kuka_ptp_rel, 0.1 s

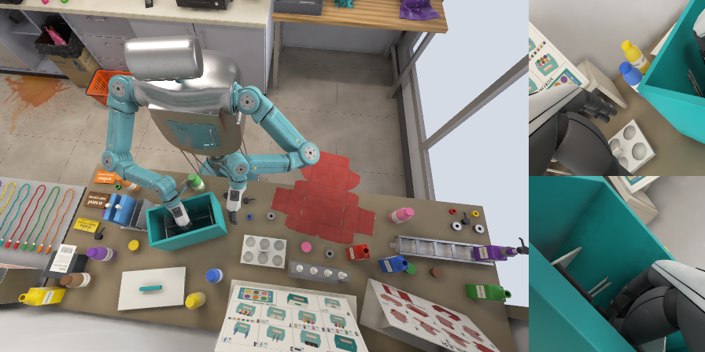R joints 54 18 -67 103 24 -77 44, 483 7 133, 4 -1 -100, 88 47 3, 0, tips 15 40 124, 21 53 125, 4 52 125. L joints 49 54 -45 139 40 -96 63, 420 220 236, 0 0 -100, -100 0 0, 96, tips 15 12 123, 21 -106 124, 4 -106 125. Torso joints 326. Base. Camera 661 376 1205, -38 -5 -93, -12 99 -1

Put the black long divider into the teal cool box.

R: PTP_REL {A1 -0.40, A2 0.03, A3 -0.18, A4 -0.31, A5 -0.41, A6 0.53, A7 0.00}
L: PTP_REL {A1 -0.06, A2 0.11, A3 0.05, A4 0.06, A5 0.03, A6 0.07, A7 0.00}
